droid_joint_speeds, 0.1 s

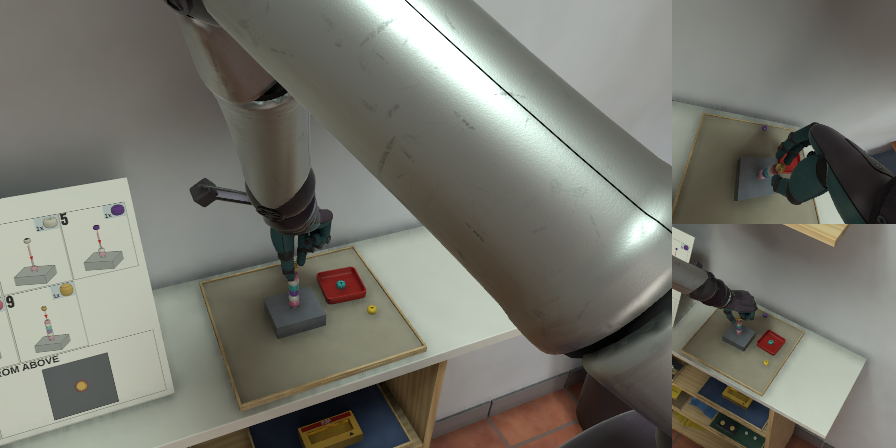R joints -23 60 -31 95 -28 6 80, 617 -61 117, -1 0 -100, 75 -66 0, 21, tips 15 29 124, 24 65 125, 6 65 125, -10 40 66, -22 39 59. Torso joints 810. Camera 70 244 630, 67 -47 -57, -56 -83 2

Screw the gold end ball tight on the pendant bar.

[0.90, -0.14, 0.49, -0.01, -1.86, -1.13, -0.59, 0.78, 0.000, 0.000, 0.000, 0.000, 0.000, 0.000, 0.000, 0.000, 0.000, 0.000, 0.000, 0.000, 0.000, 0.000, 0.000, 0.004]
